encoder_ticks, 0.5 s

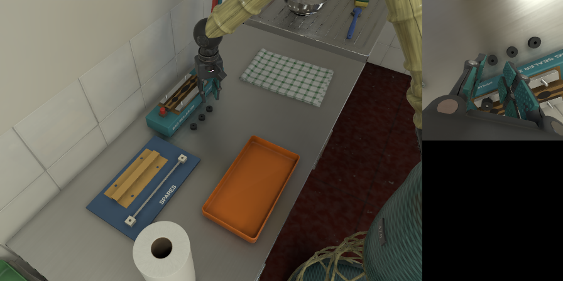R joints 148 14 -10 104 -9 -42 51, 714 -412 89, 0 0 -100, 87 50 0, 33. Torso joints 607. Base. Camera 520 365 832, 15 -60 -78, -97 -23 -1
3729,2203,1934,3229,1949,1567,2628,33,607,0,0,2048

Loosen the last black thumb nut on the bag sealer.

3682,2089,1797,3152,2199,1494,3090,36,608,0,0,2048
